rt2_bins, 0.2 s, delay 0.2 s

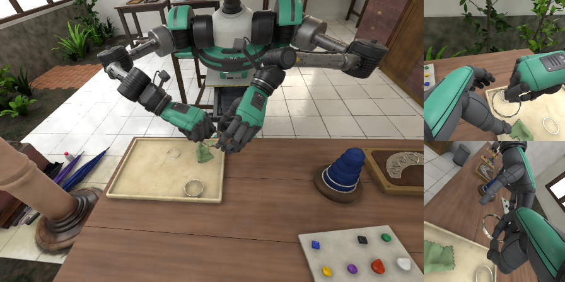R 575 -64 137, 8 21 -97, 13 97 22, 0, tips 17 38 106, 20 52 107, 7 45 63, -10 43 56, -22 42 51. L 573 -7 170, 1 -64 -77, -100 -2 0, 87, tips 15 4 124, 21 -98 125, 4 -98 125, -13 -99 122, -27 -95 107. Base. Camera 951 39 515, -70 -14 -70, -11 99 -9

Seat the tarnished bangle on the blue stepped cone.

0 128 128 128 128 128 128 255 128 128 128 128 128 128 128 128 128 128 128 128 128 128 128 128 124 124 128 127 128 23 128 128 128 128 128 128 128 128 128 128 128 128 128 128 128 128 128 128
